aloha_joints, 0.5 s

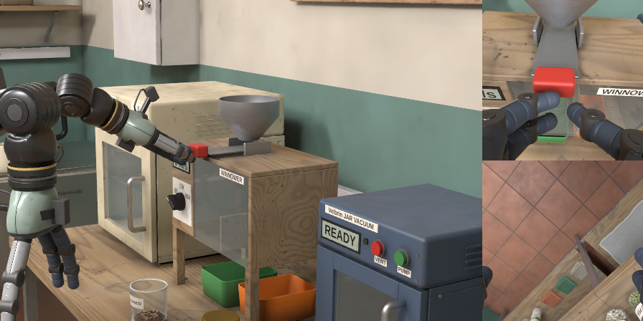R joints 0 102 227 0 -102 -90, 680 -172 1083, 0 0 -100, 0 100 0, 126, tips 0 -75 146, 12 74 147, -12 74 147. L joints 5 102 91 -41 -57 138, 695 357 1168, 61 60 -51, 70 -71 0, 7, tips 0 13 146, 12 -11 145, -12 -12 146. Torso joints 679. Camera 1187 -1049 1465, -26 95 -20, 96 26 0
[0.085, 1.775, 0.091, -0.708, -1.001, 2.411, 0.06, 0.000, 0.013, 0.146, 0.012, -0.011, 0.145, -0.012, -0.012, 0.146, 0.000, 1.785, 0.227, 0.000, -1.786, -1.571, 1.00, 0.000, -0.075, 0.146, 0.012, 0.074, 0.147, -0.012, 0.074, 0.147, 0.679]

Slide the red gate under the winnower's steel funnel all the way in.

[0.087, 1.776, 0.090, -0.708, -0.998, 2.408, 0.14, 0.000, 0.015, 0.146, 0.012, -0.028, 0.151, -0.012, -0.014, 0.146, 0.000, 1.785, 0.227, -0.001, -1.786, -1.570, 1.00, 0.000, -0.075, 0.146, 0.012, 0.074, 0.147, -0.012, 0.074, 0.147, 0.679]
